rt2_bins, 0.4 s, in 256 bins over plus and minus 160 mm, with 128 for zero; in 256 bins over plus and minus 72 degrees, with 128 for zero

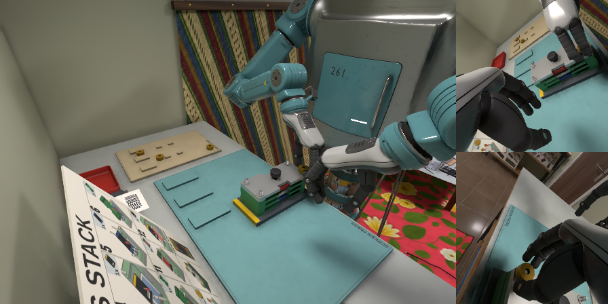R 313 29 102, -1 -2 -100, 29 96 -2, 29, tips 15 25 125, 24 69 125, 7 69 125. L 414 171 152, 0 0 -100, -34 94 0, 33, tips 15 -23 125, 24 -71 126, 7 -71 125. Base. Camera 752 323 443, -49 -70 -52, -82 57 0

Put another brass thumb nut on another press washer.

0 135 116 144 128 128 122 174 128 128 128 128 128 128 128 128 128 128 128 128 128 128 128 168 128 128 128 128 128 128 128 128 128 128 128 128
